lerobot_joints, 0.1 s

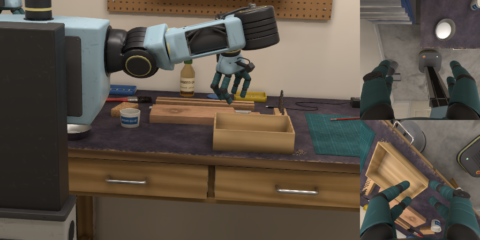R joints 27 107 -30 116 -86 72 65, 407 -461 193, 21 -8 -97, -66 72 -21, 36, tips 19 -27 130, 19 26 130, -19 26 130, -19 -26 130. L joints 119 53 -90 108 -66 106 -32, 411 204 339, 0 -1 -100, 0 -100 1, 112, tips 19 66 131, 19 -66 131, -19 -66 131, -19 66 131. Torso joints 735. Camera -1311 -427 646, 95 6 -30, 8 -100 3
{"right_j1.pos": 27.5, "right_j2.pos": 107.1, "right_j3.pos": -30.1, "right_j4.pos": 115.9, "right_j5.pos": -85.6, "right_j6.pos": 71.8, "right_j7.pos": 65.4, "right_grip.pos": 33, "right_thumb_x.pos": 18.6, "right_thumb_y.pos": -26.9, "right_thumb_z.pos": 129.8, "right_index_x.pos": 18.6, "right_index_y.pos": 25.7, "right_index_z.pos": 129.8, "right_middle_x.pos": -18.6, "right_middle_y.pos": 25.7, "right_middle_z.pos": 129.8, "right_ring_x.pos": -18.6, "right_ring_y.pos": -25.7, "right_ring_z.pos": 129.8, "left_j1.pos": 119.1, "left_j2.pos": 53.2, "left_j3.pos": -90.1, "left_j4.pos": 107.8, "left_j5.pos": -65.6, "left_j6.pos": 105.7, "left_j7.pos": -31.9, "left_grip.pos": 100, "left_thumb_x.pos": 18.5, "left_thumb_y.pos": 66.1, "left_thumb_z.pos": 131.0, "left_index_x.pos": 18.6, "left_index_y.pos": -66.1, "left_index_z.pos": 131.0, "left_middle_x.pos": -18.6, "left_middle_y.pos": -66.1, "left_middle_z.pos": 131.0, "left_ring_x.pos": -18.6, "left_ring_y.pos": 66.1, "left_ring_z.pos": 131.0, "t1.pos": 734.6}

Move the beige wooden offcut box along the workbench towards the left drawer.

{"right_j1.pos": 28.3, "right_j2.pos": 108.2, "right_j3.pos": -35.7, "right_j4.pos": 114.4, "right_j5.pos": -87.1, "right_j6.pos": 63.8, "right_j7.pos": 51.4, "right_grip.pos": 43, "right_thumb_x.pos": 18.6, "right_thumb_y.pos": -32.2, "right_thumb_z.pos": 131.1, "right_index_x.pos": 18.6, "right_index_y.pos": 32.1, "right_index_z.pos": 131.3, "right_middle_x.pos": -18.6, "right_middle_y.pos": 32.1, "right_middle_z.pos": 131.3, "right_ring_x.pos": -18.6, "right_ring_y.pos": -32.1, "right_ring_z.pos": 131.3, "left_j1.pos": 118.8, "left_j2.pos": 60.4, "left_j3.pos": -90.0, "left_j4.pos": 107.6, "left_j5.pos": -68.1, "left_j6.pos": 109.2, "left_j7.pos": -39.0, "left_grip.pos": 100, "left_thumb_x.pos": 18.5, "left_thumb_y.pos": 66.1, "left_thumb_z.pos": 131.0, "left_index_x.pos": 18.6, "left_index_y.pos": -66.1, "left_index_z.pos": 131.0, "left_middle_x.pos": -18.6, "left_middle_y.pos": -66.1, "left_middle_z.pos": 131.0, "left_ring_x.pos": -18.6, "left_ring_y.pos": 66.1, "left_ring_z.pos": 131.0, "t1.pos": 734.6}
